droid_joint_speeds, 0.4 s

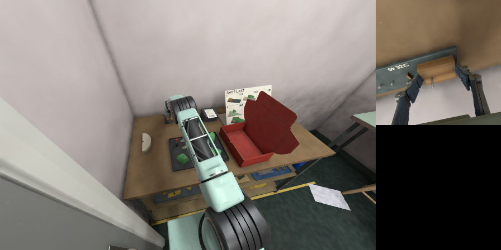R joints -9 71 -5 55 1 20 10, 844 74 842, 57 0 -82, 2 100 2, 82. Torso joints 384. Base. Head -13 43. Camera 3 118 1526, 71 -16 -68, -22 -98 0

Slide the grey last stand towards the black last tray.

[0.35, -0.25, 0.48, 0.54, -0.15, -0.28, -0.58, 0.49, 0.000, 0.000, 0.000, 0.000, 0.00, 0.00]
